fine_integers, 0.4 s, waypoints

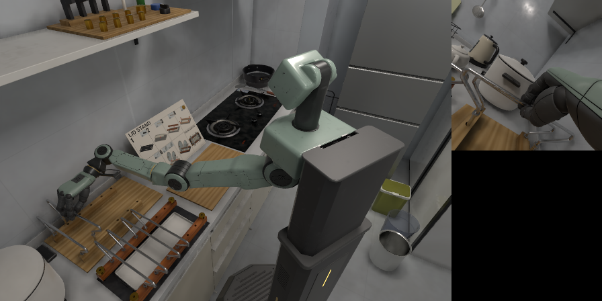R 480 666 958, -28 46 -84, -43 72 54, 0, tips 20 51 147, 30 60 149, 7 60 147, -13 51 67. Base. Camera -354 456 1766, 68 -38 -63, -50 -87 -1
47997,66611,95776,7661,-27701,-8119,0,1953,5095,14665,3046,6001,14925,732,5956,14708,-1348,5132,6697,0,0,0

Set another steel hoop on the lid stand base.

47949,66634,97961,7675,-27689,-8120,0,2249,6909,13894,2762,4981,14521,732,5263,14413,-1346,5137,6684,-1,0,0
